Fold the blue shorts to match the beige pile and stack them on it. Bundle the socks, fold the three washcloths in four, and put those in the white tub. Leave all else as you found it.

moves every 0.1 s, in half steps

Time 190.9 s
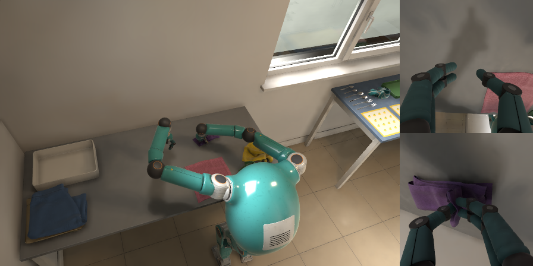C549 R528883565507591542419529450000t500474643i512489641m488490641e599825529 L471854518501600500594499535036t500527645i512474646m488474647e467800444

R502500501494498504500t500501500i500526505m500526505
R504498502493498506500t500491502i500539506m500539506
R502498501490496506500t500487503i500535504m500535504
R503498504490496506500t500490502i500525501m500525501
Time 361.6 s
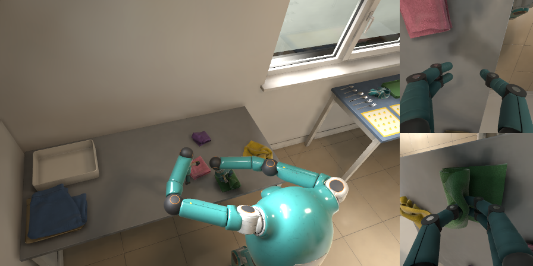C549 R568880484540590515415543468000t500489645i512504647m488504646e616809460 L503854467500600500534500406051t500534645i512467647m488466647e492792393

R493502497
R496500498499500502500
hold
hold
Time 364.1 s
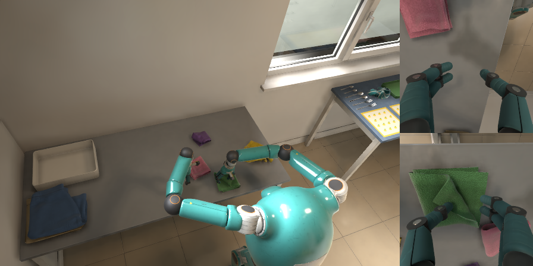C549 R562879481490599497407490465050t500466646i512533647m488533647e642810487 L503854467500600500534500406051t500534645i512467647m488466647e492792393

hold
hold
R496500498498500504500
R491500496497500505500
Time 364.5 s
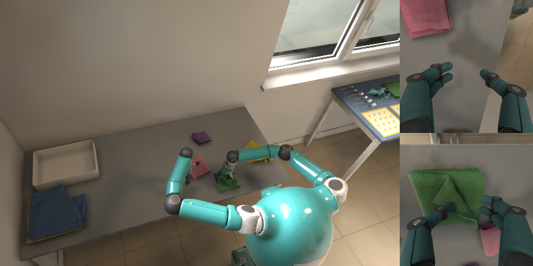C549 R562878481489599496407488465050t500466646i512533647m488533647e643810488 L503854467500600500534500406051t500534645i512467647m488466647e492792393

R486500496497500507500
R483500494496500509500
R481502493497500512500
R480502491496500514500
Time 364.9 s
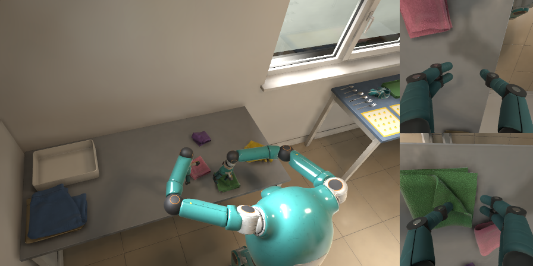C549 R558878480482598493408480466050t500466646i512533647m488533647e643812487 L503854467500600500534500406051t500534645i512467647m488466647e492792393

R478500490495500511500
R477500492496500509500
R476502491
R477504492500500504500
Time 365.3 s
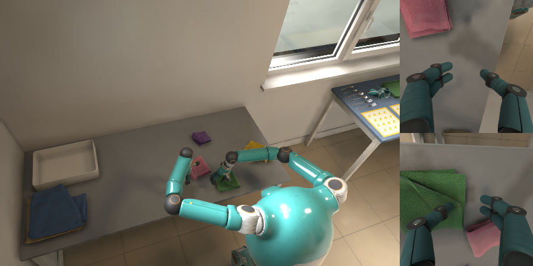C549 R553879478476597491409475466050t500466646i512533647m488533647e642814486 L503854467500600500534500406051t500534645i512467647m488466647e492792393

R477504492500500504500
R477504492498500504500
R479498493497500505500
R483492494
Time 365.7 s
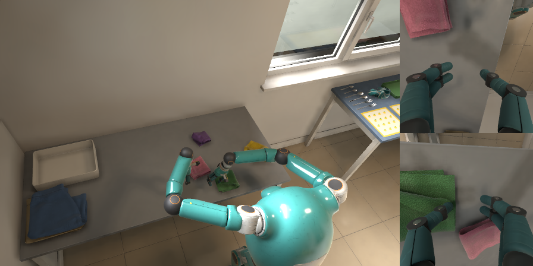C549 R548879476473596490410471466050t500466646i512533647m488533647e639814484 L503854467500600500534500406051t500534645i512467647m488466647e492792393

R488484497500500504500
R492478498
R497476501
R500476500
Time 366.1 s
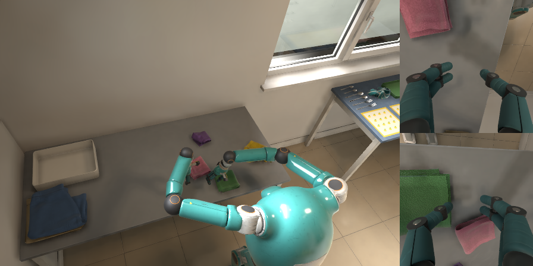C549 R547874475472595490411470466050t500466646i512533647m488533647e638813484 L503854467500600500534500406051t500534645i512467647m488466647e492792393

R498476499e501482507
R498480499497500501500e499484506
R500484500
R500486500
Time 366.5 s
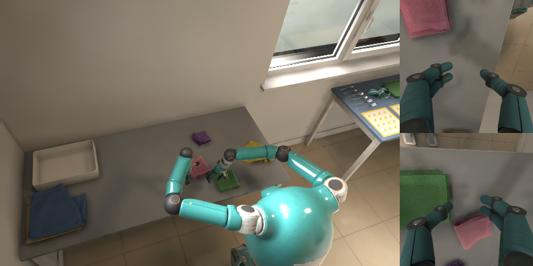C549 R547870475471595489411469467050t500466646i512533647m488533647e638810485 L503854467500600500534500406051t500534645i512467647m488466647e492792393

hold
hold
R500500500
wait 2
B503496500
B508488500
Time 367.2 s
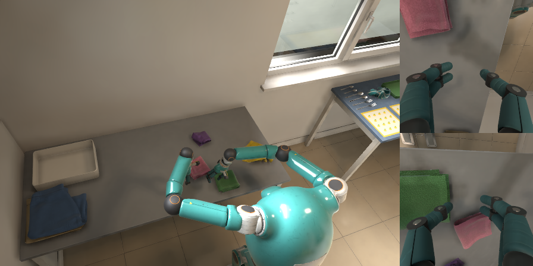C549 R547869475471595489411469467050t500466646i512533647m488533647e639809486 L503854467500600500534500406051t500534645i512467647m488466647e493792394

B513480500
B517473499
B520470499
B521470500
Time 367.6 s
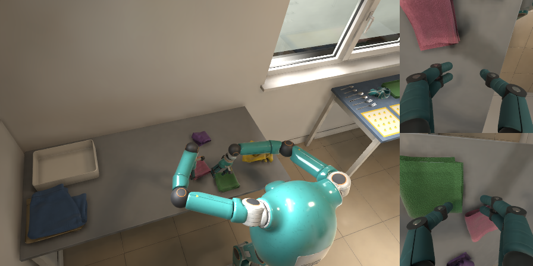C549 R555869486471595489411469467050t500466646i512533647m488533647e647809496 L511854478500600500534500406051t500534645i512467647m488466647e500792404

B519472500
B515477499
B511484499
B505492500
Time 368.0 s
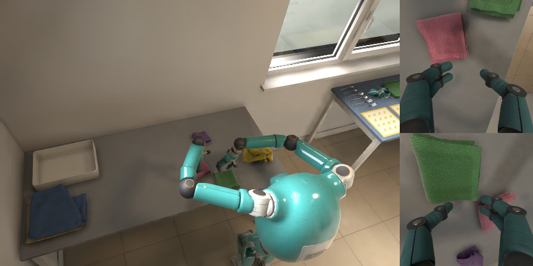C549 R562870496471595489411469467050t500466646i512533647m488533647e654809506 L519854488500600500534500406051t500534645i512467647m488466647e508792414

hold
hold
hold
hold
